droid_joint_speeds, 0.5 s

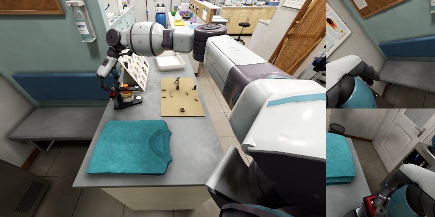R joints 112 50 -96 75 125 -71 -71, 788 -294 142, -1 -3 -100, 2 100 -3, 13, tips 21 41 153, 34 74 154, 9 76 154. L joints 106 39 -45 106 61 -110 49, 721 174 467, 1 0 -100, -100 0 -1, 119, tips 22 14 152, 30 -130 154, 6 -130 154. Torso joints 486. Base. Head -47 45. Camera 168 -60 572, 48 -51 -71, -73 -68 0

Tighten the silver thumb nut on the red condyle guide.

[0.29, 0.22, -0.38, 0.55, -0.78, 0.77, 1.81, 1.00, 0.000, 0.000, 0.000, 0.000, 0.000, 0.000, -0.001, -0.002, -0.002, 0.01, 0.00, 0.00, 0.00, 0.00, -0.01, 0.00, 0.00, 0.000, 0.000, 0.000, 0.000, 0.000, 0.000, 0.000, 0.000, 0.000, -0.004, 0.000, 0.000, 0.000, 0.00, 0.00]
